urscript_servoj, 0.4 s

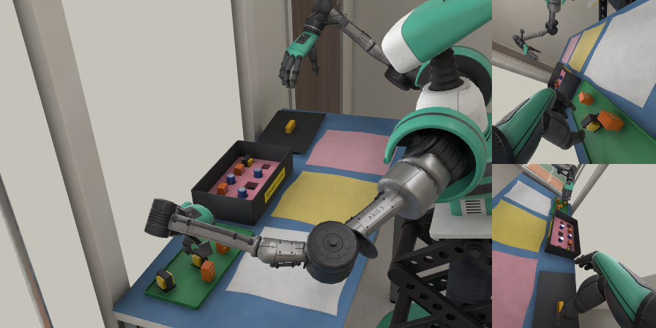R joints 71 54 -20 93 95 -103 -34, 517 -296 222, 0 0 -100, 41 91 0, 96, tips 15 -12 123, 21 106 124, 4 106 125, -13 107 122, -28 104 102. L joints 64 59 -32 66 113 -97 -109, 557 377 77, 32 -24 -92, 28 95 -15, 26, tips 15 -19 124, 15 -75 125, 6 -43 74, -10 -40 66, -22 -39 60. Torso joints 168. Base. Camera -8 1250 849, 38 -78 -49, -92 -39 -8
servoj([1.2385, 0.9477, -0.3482, 1.6200, 1.6606, -1.7970, -0.5971]) # right
rq_move(0) # right
set_thumb([0.015, -0.012, 0.123]) # right
set_index([0.021, 0.106, 0.124]) # right
set_middle([0.004, 0.106, 0.125]) # right
set_ring([-0.013, 0.107, 0.122]) # right
set_little([-0.028, 0.104, 0.102]) # right
servoj([1.1162, 1.0216, -0.5670, 1.1454, 1.9784, -1.6904, -1.9051]) # left
rq_move(187) # left
set_thumb([0.015, -0.019, 0.124]) # left
set_index([0.015, -0.075, 0.125]) # left
set_middle([0.006, -0.043, 0.074]) # left
set_ring([-0.010, -0.040, 0.066]) # left
set_little([-0.022, -0.039, 0.060]) # left
set_torso([0.168])
set_base([0.000, 0.000, 0.0000])

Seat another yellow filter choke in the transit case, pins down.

servoj([1.2396, 0.9472, -0.3485, 1.6198, 1.6605, -1.7975, -0.5966]) # right
servoj([1.1097, 1.0279, -0.5960, 1.1417, 1.9931, -1.6668, -1.9268]) # left
rq_move(188) # left
set_thumb([0.016, -0.019, 0.124]) # left
set_middle([0.006, -0.043, 0.075]) # left
set_little([-0.021, -0.039, 0.060]) # left
